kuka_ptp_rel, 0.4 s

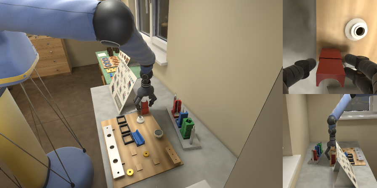R joints 86 36 -121 93 -50 0 -33, 758 -201 814, 0 15 -99, -100 1 1, 56, tips 0 -40 176, 15 39 178, -15 39 178. Torso joints 849. Base. Camera 462 -1011 1471, 27 79 -54, 94 -34 -4

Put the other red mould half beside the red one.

PTP_REL {A1 -0.50, A2 -0.10, A3 -0.06, A4 -0.43, A5 0.35, A6 -0.15, A7 -0.30}
GRIP(56.5)
